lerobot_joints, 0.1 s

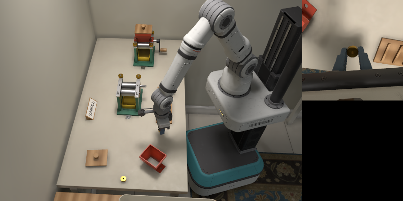R joints -18 30 120 -1 31 22, 483 124 63, -1 0 -100, -6 -100 0, 23. Torso joints 482. Base. Camera 710 800 1142, -16 -61 -77, -96 26 -1
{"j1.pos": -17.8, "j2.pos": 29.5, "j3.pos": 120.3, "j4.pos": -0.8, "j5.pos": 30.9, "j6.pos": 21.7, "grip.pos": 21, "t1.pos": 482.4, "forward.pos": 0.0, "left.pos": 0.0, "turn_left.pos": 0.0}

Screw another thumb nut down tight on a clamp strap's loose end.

{"j1.pos": -14.6, "j2.pos": 27.0, "j3.pos": 117.9, "j4.pos": -1.2, "j5.pos": 35.8, "j6.pos": -2.7, "grip.pos": 0, "t1.pos": 482.4, "forward.pos": 0.0, "left.pos": 0.0, "turn_left.pos": 0.0}
